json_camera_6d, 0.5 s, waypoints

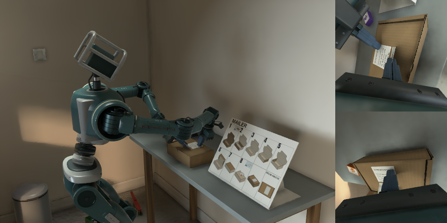R 178 180 1922, -25 81 54, 47 58 -66, 0. L 94 180 1915, 69 66 28, -64 75 -17, 0. Base. Camera 811, -3 -96 -29
{"right": {"position": [0.178, 0.180, 1.922], "rotation": [0.847, -0.087, 0.524, 0.469, 0.584, -0.663], "gripper": 0.000}, "left": {"position": [0.094, 0.180, 1.915], "rotation": [0.325, 0.059, -0.944, -0.642, 0.746, -0.175], "gripper": 0.000}, "base": [0.000, 0.000, 0.000]}

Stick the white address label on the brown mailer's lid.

{"right": {"position": [0.166, 0.178, 1.914], "rotation": [0.847, -0.084, 0.524, 0.468, 0.583, -0.664], "gripper": 0.000}, "left": {"position": [0.094, 0.180, 1.915], "rotation": [0.326, 0.067, -0.943, -0.645, 0.745, -0.170], "gripper": 0.000}, "base": [0.000, 0.000, 0.000]}
